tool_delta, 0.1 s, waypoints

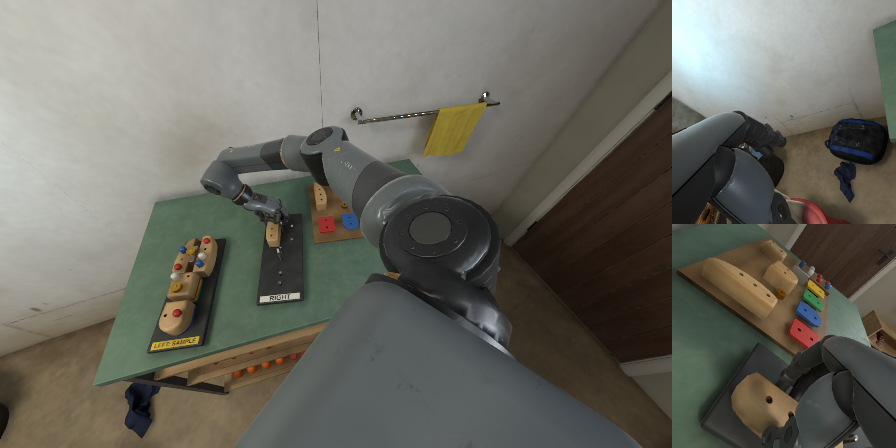R -212 578 500, -1 100 -1, 100 1 8, 34, tips 17 22 123, 26 72 124, 6 72 124, -13 42 57. L -559 274 -204, 0 100 0, 79 0 -61, 96, tips 17 13 122, 29 -106 123, 6 -107 125, -18 -107 121. Base. Head -52 50. Camera 630, 0 77 64, 100 0 0

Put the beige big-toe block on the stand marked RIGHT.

R500500500500500500485t502525493i499488497m500487496r500499501 L501500500 B500500500 E503500
